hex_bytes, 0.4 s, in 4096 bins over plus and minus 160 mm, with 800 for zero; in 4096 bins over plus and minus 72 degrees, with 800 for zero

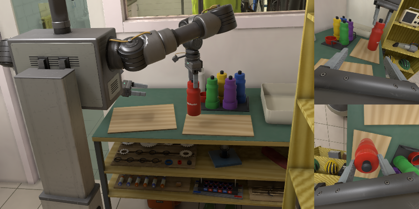R 139 584 1508, 0 100 0, -23 0 97, 57. L -109 630 1576, 98 17 -6, -6 0 -100, 96. Base. Camera 830, -3 41 91, 100 7 0

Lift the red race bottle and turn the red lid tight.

C69B1972E7FE8005B191080080080080080080021B800800800
